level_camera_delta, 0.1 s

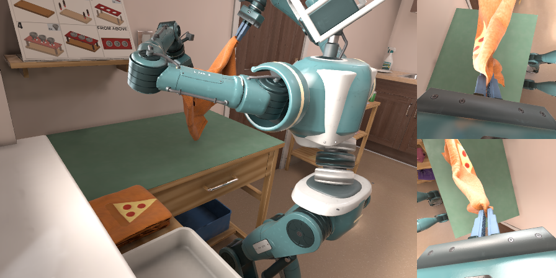R 134 48 1265, -45 89 4, -56 -32 76, 7. L -79 204 1050, 22 81 54, 66 28 -69, 4. Base. Camera 516, 3 39 92, 100 -7 0

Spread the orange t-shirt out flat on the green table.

R505505516507501497501 L487480505497497510499 B500500500
